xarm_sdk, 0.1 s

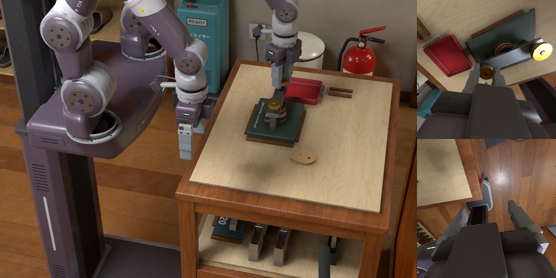R 299 -175 194, -1 0 -100, 0 -100 0, 94. L 440 251 118, 0 0 -100, -57 -82 0, 31. Base. Camera 659 -1408 1162, -20 77 -60, 97 25 -1
right.set_servo_cartesian([299.3, -175.0, 194.2, 179.9, 0.4, 0.0])
right.set_gripper_position(850)
left.set_servo_cartesian([440.2, 251.2, 118.2, 179.8, -0.2, -35.0])
left.set_gripper_position(277)
base.move(0.0, 0.0, 0.0)

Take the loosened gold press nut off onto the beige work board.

right.set_servo_cartesian([299.0, -175.0, 194.3, 179.9, 0.4, 0.0])
left.set_servo_cartesian([438.8, 251.4, 118.2, 179.5, 0.2, -4.5])
left.set_gripper_position(192)
base.move(-0.3, -0.1, 0.0)
